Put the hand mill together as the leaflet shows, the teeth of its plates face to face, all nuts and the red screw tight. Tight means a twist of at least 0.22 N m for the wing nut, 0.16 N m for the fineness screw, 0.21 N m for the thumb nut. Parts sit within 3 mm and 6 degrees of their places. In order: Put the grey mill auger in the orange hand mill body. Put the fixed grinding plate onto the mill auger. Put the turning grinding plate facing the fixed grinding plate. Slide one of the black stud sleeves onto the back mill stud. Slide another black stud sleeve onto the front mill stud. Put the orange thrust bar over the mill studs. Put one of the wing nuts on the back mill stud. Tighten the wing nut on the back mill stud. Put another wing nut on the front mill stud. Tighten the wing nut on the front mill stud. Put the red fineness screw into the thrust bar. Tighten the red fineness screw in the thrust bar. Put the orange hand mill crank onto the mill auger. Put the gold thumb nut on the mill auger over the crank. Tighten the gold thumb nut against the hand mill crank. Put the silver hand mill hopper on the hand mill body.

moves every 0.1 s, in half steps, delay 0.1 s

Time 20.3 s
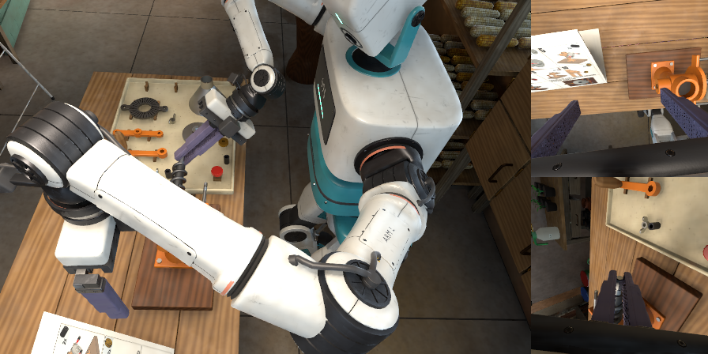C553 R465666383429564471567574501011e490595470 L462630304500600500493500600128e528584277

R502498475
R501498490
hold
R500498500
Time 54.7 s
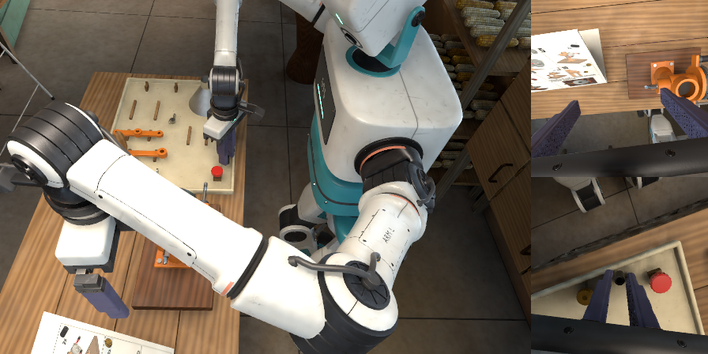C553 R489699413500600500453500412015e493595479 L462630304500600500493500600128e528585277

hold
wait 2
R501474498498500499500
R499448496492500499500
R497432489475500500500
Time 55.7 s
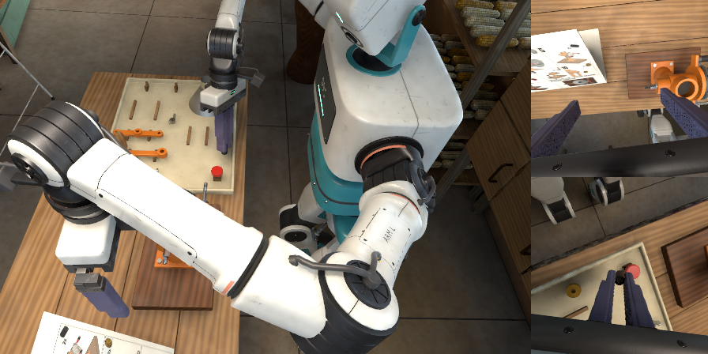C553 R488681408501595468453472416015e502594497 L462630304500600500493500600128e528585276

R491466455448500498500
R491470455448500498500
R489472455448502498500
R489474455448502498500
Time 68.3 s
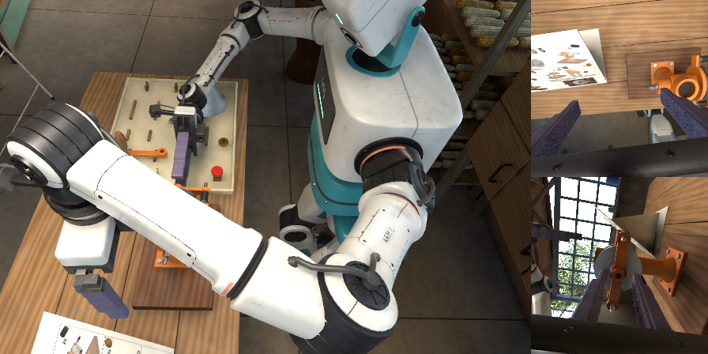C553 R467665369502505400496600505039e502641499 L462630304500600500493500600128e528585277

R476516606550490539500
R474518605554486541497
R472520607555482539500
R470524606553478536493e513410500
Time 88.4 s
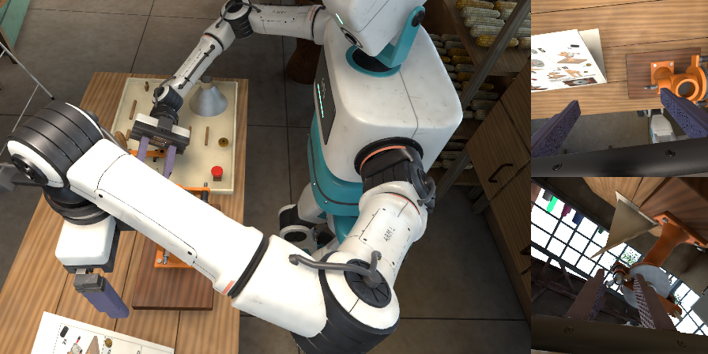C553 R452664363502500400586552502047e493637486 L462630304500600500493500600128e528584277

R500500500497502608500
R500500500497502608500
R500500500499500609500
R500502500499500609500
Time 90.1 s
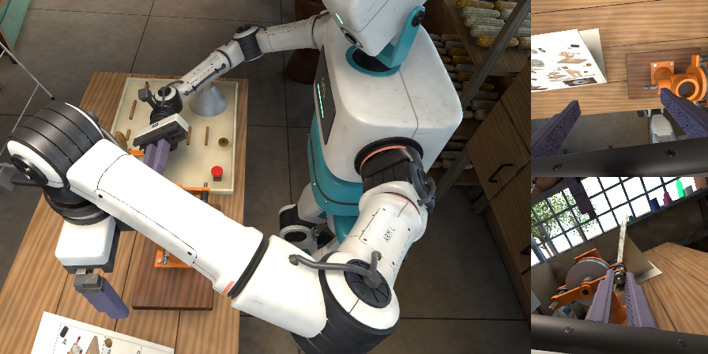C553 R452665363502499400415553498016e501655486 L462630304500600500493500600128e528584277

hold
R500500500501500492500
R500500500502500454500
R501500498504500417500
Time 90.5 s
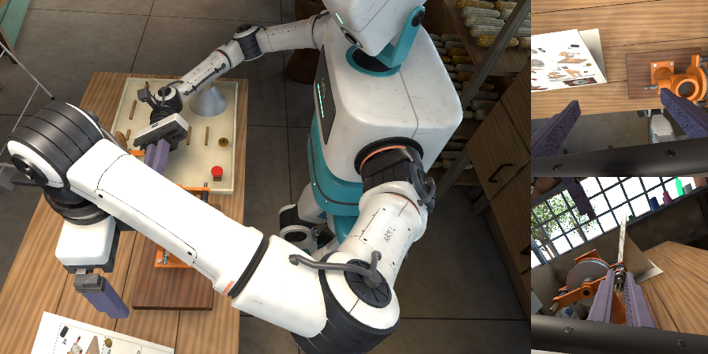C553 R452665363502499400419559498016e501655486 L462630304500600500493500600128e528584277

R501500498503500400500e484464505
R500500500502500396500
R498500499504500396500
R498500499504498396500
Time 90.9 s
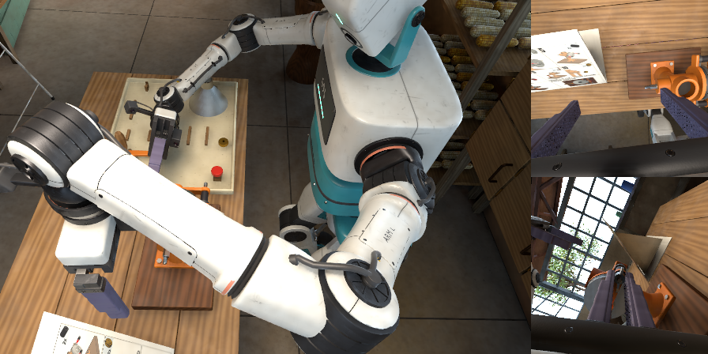C553 R452664363502500400482598499016e498649488 L462630304500600500493500600128e528584277

R498500499502500396500
R498500499504500396500
R498502499504500396500
R498502499504500396500
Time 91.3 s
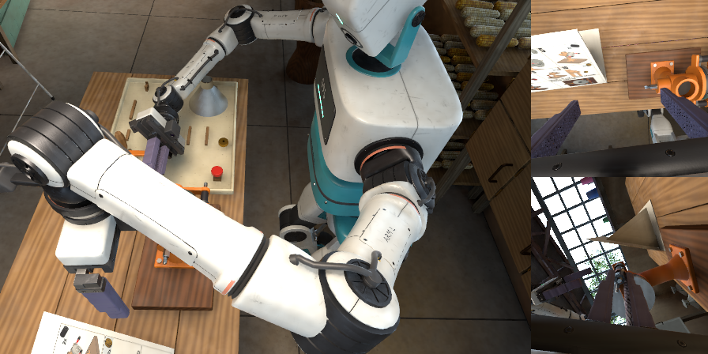C553 R452664363502500400558582501016e495642487 L462630304500600500493500600128e528584277

R498502499504500396500e486464491
R499502497504500396500
R501502498504500396500
R501502498504500396500
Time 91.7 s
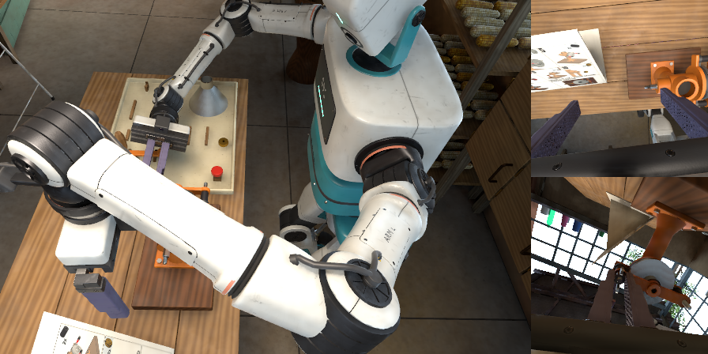C553 R452664363502500400599516502016e493635486 L462630304500600500493500600128e528584277

R501504498504498396500
R501504498504498396500e488466484
R501504498504500396500
R501504498504500396500
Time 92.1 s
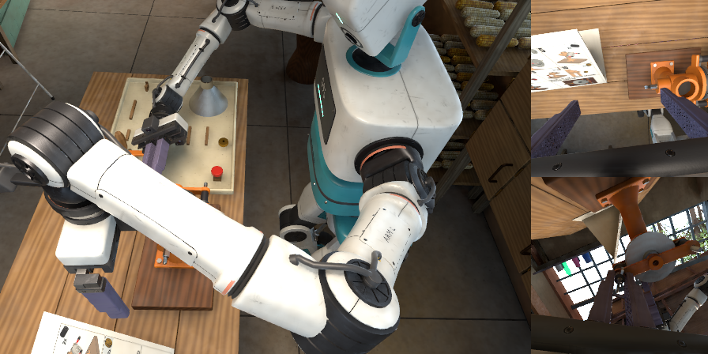C553 R452664363502500400580441502016e491629484 L462630304500600500493500600128e528584277

R503504499504498396500
R503502499502498396500e492470480
R503502499502498396500
R503502499503498398500
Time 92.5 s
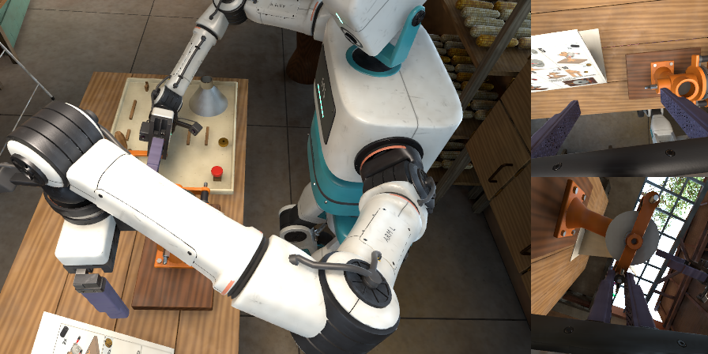C553 R451664363502500400514401501016e489623480 L462630304500600500493500600128e528584277

R503502499504498396500
R503502499502500402500
R503500499503500440500
hold
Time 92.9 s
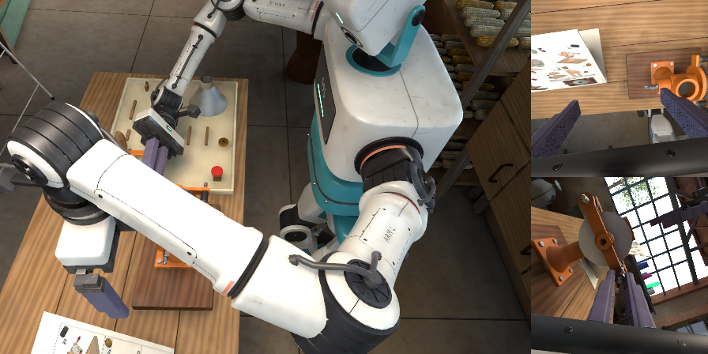C553 R452664363502500400444417499016e488619477 L462630304500600500493500600128e528584277

R503500499499498497500
hold
R503500499500500500500
hold
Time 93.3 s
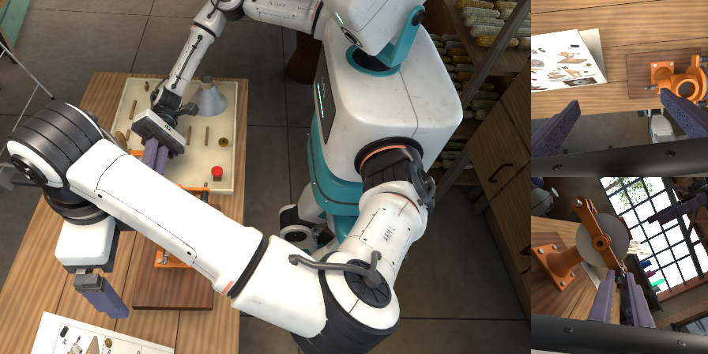C553 R452665363502499400442419499016e488619477 L462630304500600500493500600128e528584277

hold
R503500499500500500531
hold
hold
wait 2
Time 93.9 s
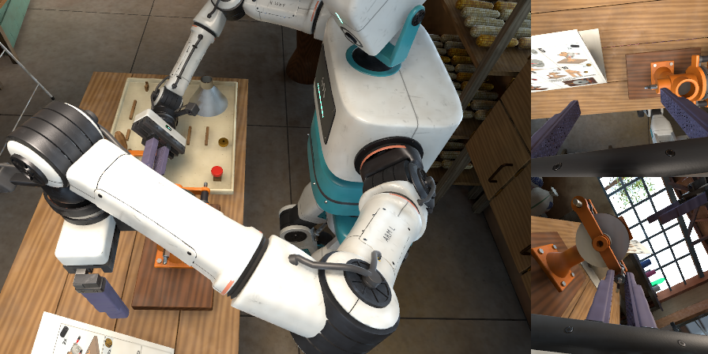C553 R452665363502500400441419499028e488619477 L462630304500600500493500600128e528584277

hold
R497500501499500508500e499496496
R497500501500500546500
R498500499499500588500
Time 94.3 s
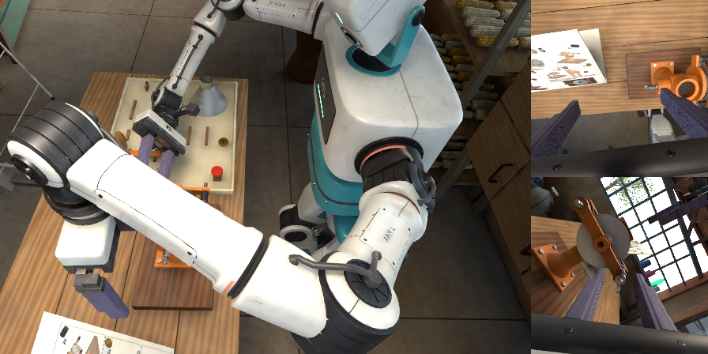C553 R452665363502499400443418499047e488619477 L462630304500600500493500600128e528584277

R500500500497500606500
R500500500497500608500e507520517
R499498502499500609500
R500500500499500609500
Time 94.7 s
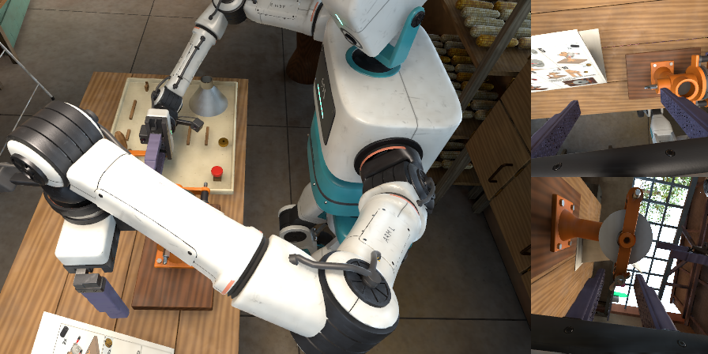C553 R452664363502500400513401501047e489623480 L462629304500600500493500600128e528584277

R502500501497500608500
R500500500497500608500
R500500500499500609500e508522513
R500500500499500609500
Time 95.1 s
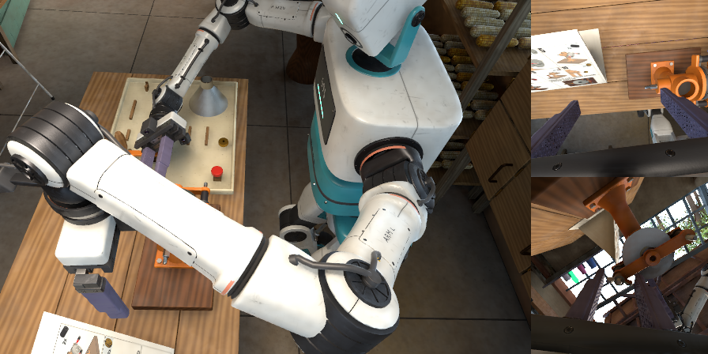C553 R452664363503500400582443502047e490629483 L462630304500600500493500600128e528584277

R502500501497500608500
R499500502497500608500
R500500500497500608500e511528510
R501500498497500608500
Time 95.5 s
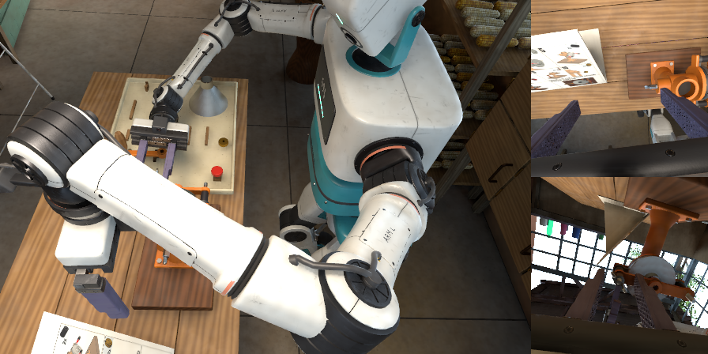C553 R452664363503500400597523503047e493635486 L462630304500600500493500600128e528584277

R500500500497500608500
R499500502497502608500
R500502500497502608500e513528506
R500502500497500608500
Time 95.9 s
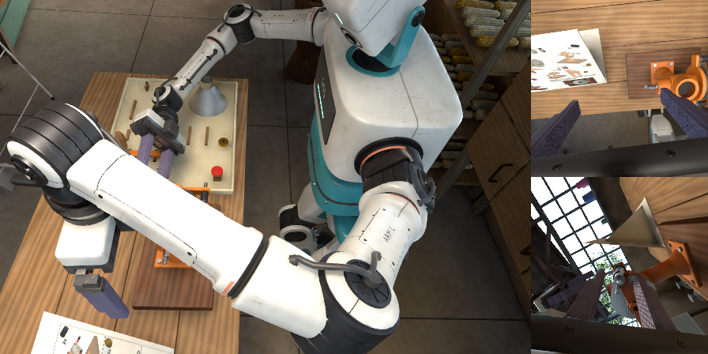C553 R452664363502500400549587501047e495642487 L462630304500600500493500600128e528584277

R500500500497500608500
R500500500497500608500
R500500500499500609500
R500500500498500604500
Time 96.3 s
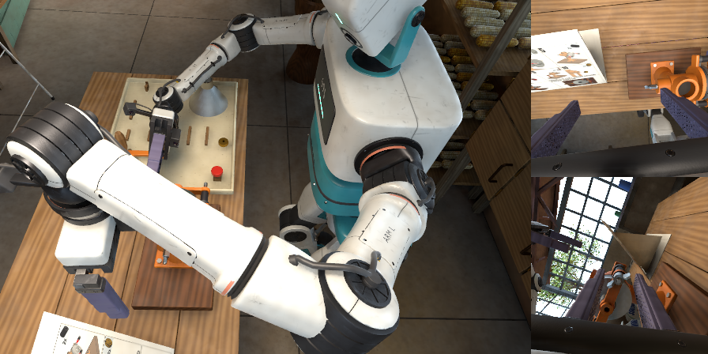C553 R452665363502500400468595499047e498649487 L462630304500600500493500600128e528584277

R500500500496500583500
R500500500499500556500
R501500498499500529500
hold
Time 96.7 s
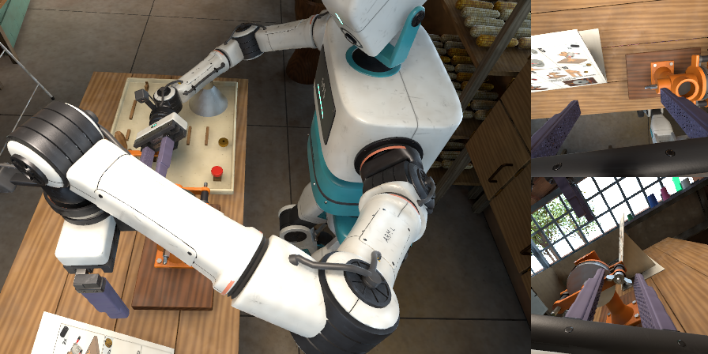C553 R452665363502500400418557498047e500654486 L462630304500600500493500600128e528584277

hold
R500498500500500500460
R500500500500500500460
R500500500500500500460
hold
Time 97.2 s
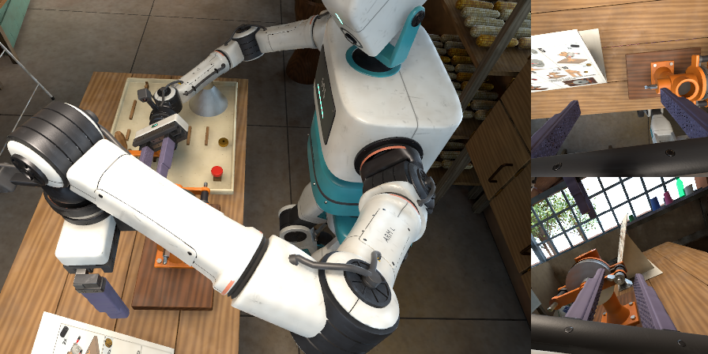C553 R452665363502500400416554498047e500655486 L462630304500600500493500600128e528584277

R500500500500500500460
hold
R500500500501500492500
R500500500502500454500e492480506
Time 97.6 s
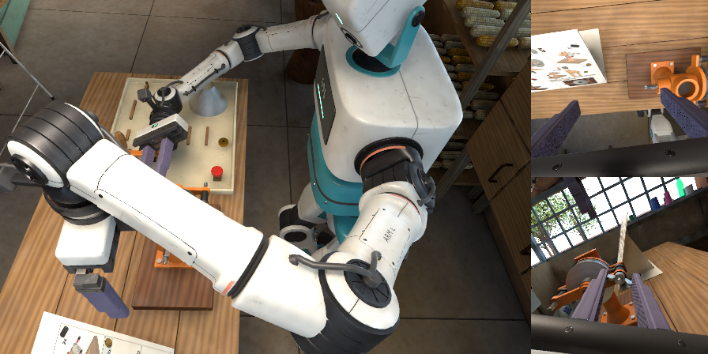C553 R452665363502500400416554498038e500655486 L462630304500600500493500600128e528584277

R500500500502500415500
R500500500503500398500
R500500500502500396500
R500500500502500396500
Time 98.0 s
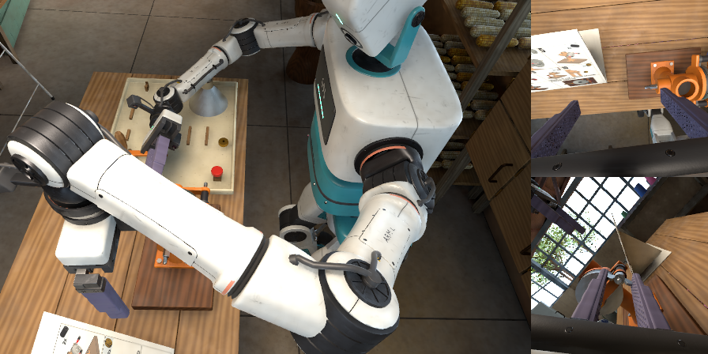C553 R452664363502500400455589499038e498650487 L462630304500600500493500600128e528584277

R500500500505500394500e485462501
R498500499503500394500
R498502499502500396500
R498502499504500396500
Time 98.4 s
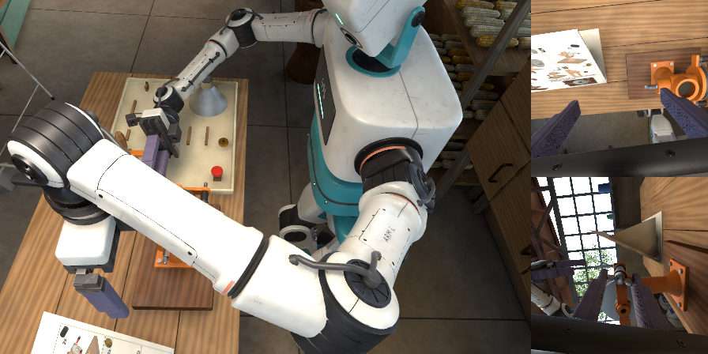C553 R452664363502499400534594500038e496644487 L462630304500600500493500600128e528584277

R498502499505500394500e485462493
R500502500503498394500
R500502500503498394500
R500502500504498396500
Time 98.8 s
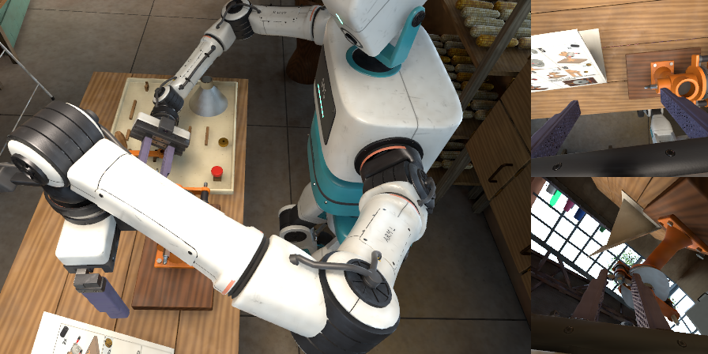C553 R452664363502499400591541501038e493637486 L462630304500600500493500600128e528584277

R500504500504498396500
R500504500505498394500e487462483
R500504500503498394500
R502504501503498394500
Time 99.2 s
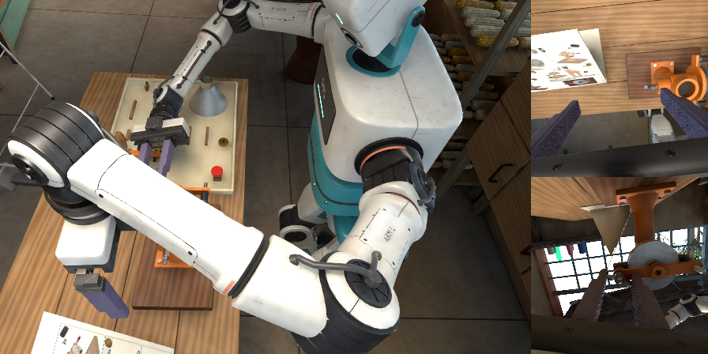C553 R452664363502500400593463502038e491630484 L462630304500600500493500600128e528584277

R502504501503498400500
R498500499501498437500
R497500501501500477500
hold
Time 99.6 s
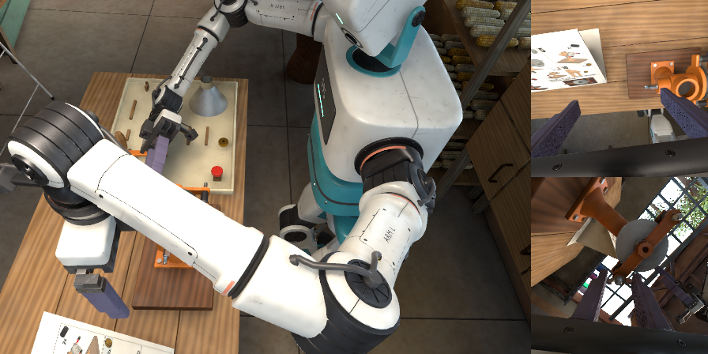C553 R452664363503500400551414502038e489626481 L462630304500600500493500600128e528584277

hold
R500500500500500500514
R500500500500500500509
hold
hold
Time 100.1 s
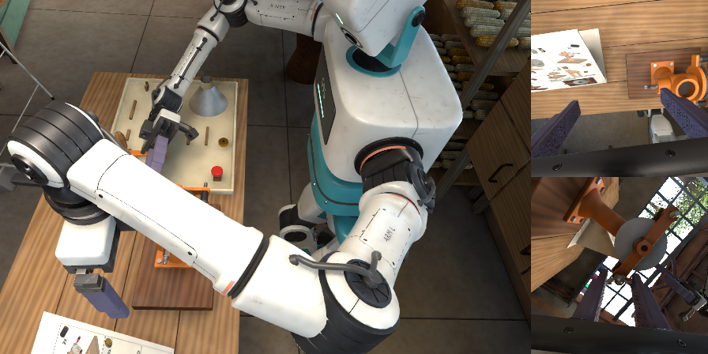C553 R452664363503500400549413502046e489626481 L462630304500600500493500600128e528584277

R499500504
R499500523
R500500544503500505500
R500502552513498538500e514462536
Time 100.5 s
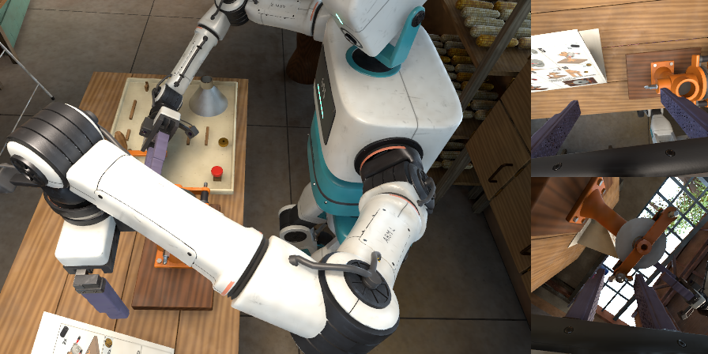C553 R452665366502500400550413501047e490625483 L462630304500600500493500600128e528584277

R497506547525494573500
R495508536530488590503
R495512530531482592496
R493512527532476590500
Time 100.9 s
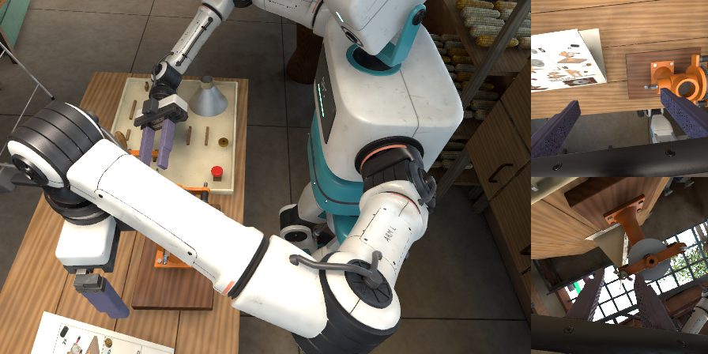C553 R451666376503520402588453493047e493616490 L462630304500600500493500600128e528584276

R494512525532472590494
R495514522532466588500
R494514519532460584500
R494516519533454580500
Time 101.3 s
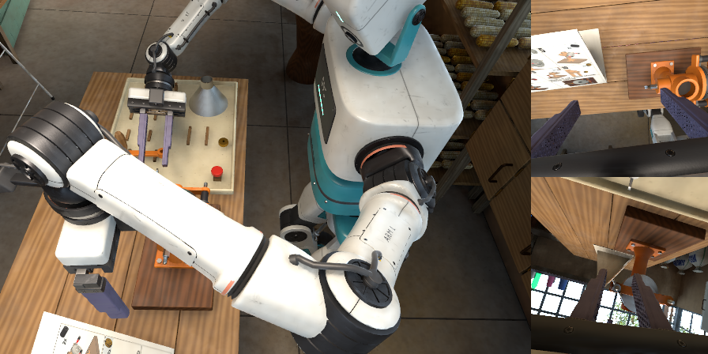C553 R450669381503545411597519513041e494606491 L462630304500600500493500600128e528584276

R493516521532450577500e501450471
R493516521532444576500e500454466
R492516518534440572496
R494516519531434567500
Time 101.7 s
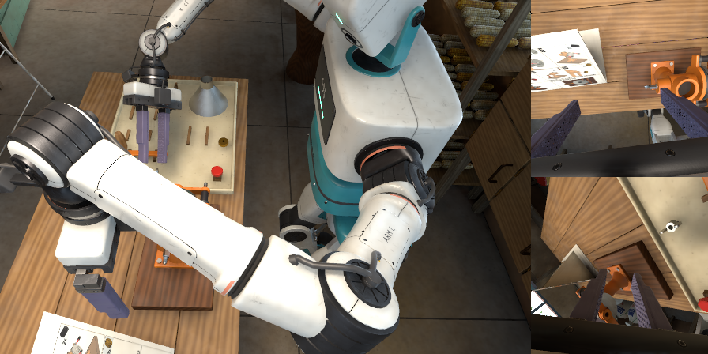C553 R448672386502567426558559556041e495596485 L462630304500600500493500600128e528584277

R494516517532430563495
R494518517532428557500e492488466
R494518517531424552500e491496468
R492522518533420548500
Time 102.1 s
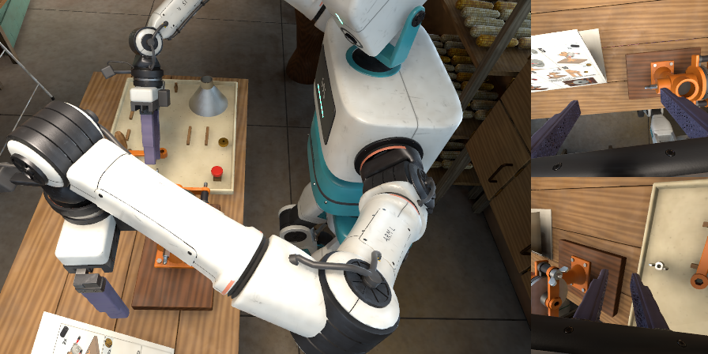C553 R447676390502584446490554584036e494591478 L462630304500600500493500600128e528584277

R493520517533418542497
R495522515533414536507
R495526515532412531500
R493528515534410526500
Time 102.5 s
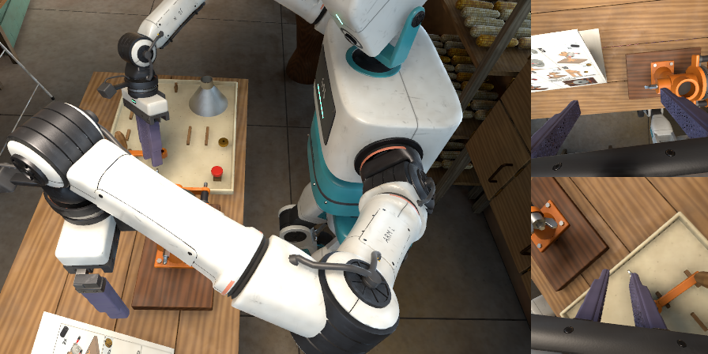C553 R445681394502595470427522564033e491592469 L462630304500600500493500600128e528584277

R496532513534410519500e490512440
R496540511532414512500e490520440
R497546510527424507500e491526444
R499530504516454503500e495518465
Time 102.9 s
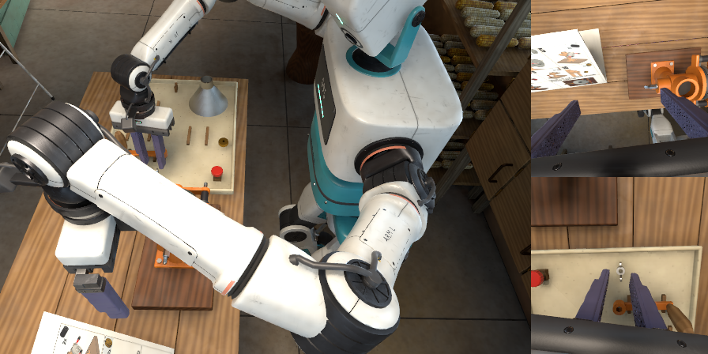C553 R444689396501600495400501507033e489595456 L462630304500600500493500600128e528584277

R500510500506484502500
hold
hold
R498520499500504500500
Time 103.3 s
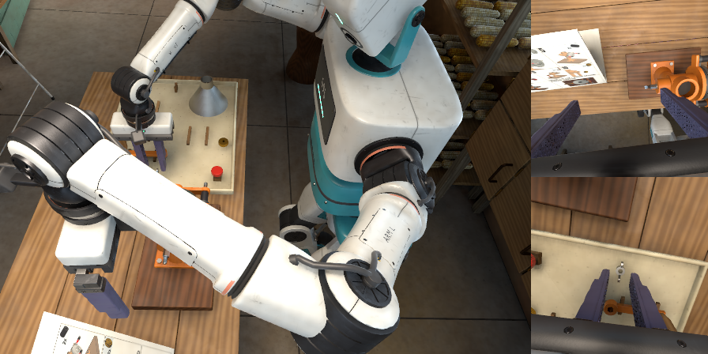C553 R444691397500600500400500493033e488597452 L462630304500600500493500600128e528584277

R498542499
R498546499500502500500
R500536500
R500526500
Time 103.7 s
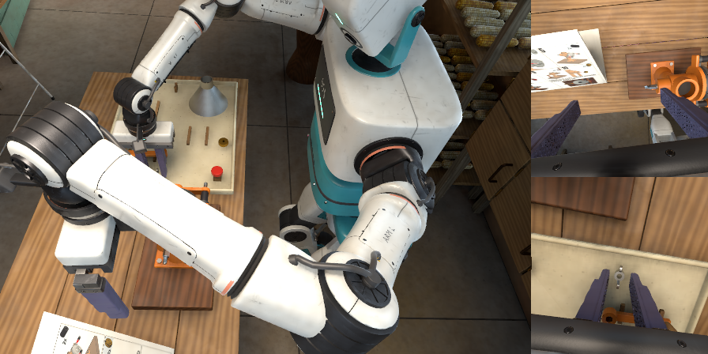C553 R444699397501600500400501495033e487601450 L462630304500600500493500600128e528584277

R500518500
R500510500
hold
R500500500
